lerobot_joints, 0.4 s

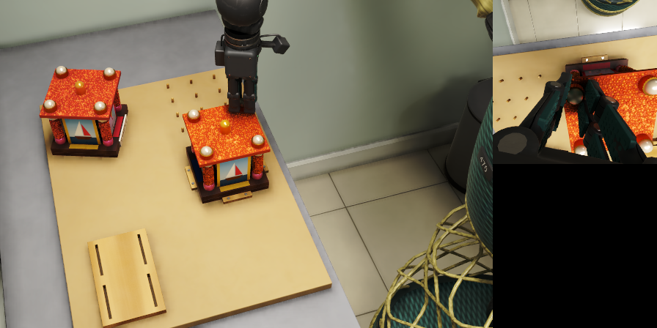R joints 131 55 50 125 -73 -74 -108, 594 -246 164, 0 1 -100, 22 98 0, 21. Torso joints 594. Camera 691 693 1077, -7 -64 -76, -99 11 0
{"j1.pos": 131.1, "j2.pos": 54.6, "j3.pos": 50.3, "j4.pos": 124.6, "j5.pos": -73.1, "j6.pos": -74.0, "j7.pos": -107.8, "grip.pos": 19, "t1.pos": 593.8}

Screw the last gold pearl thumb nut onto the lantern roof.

{"j1.pos": 134.2, "j2.pos": 52.7, "j3.pos": 46.2, "j4.pos": 124.4, "j5.pos": -71.3, "j6.pos": -71.7, "j7.pos": -60.8, "grip.pos": 14, "t1.pos": 593.2}
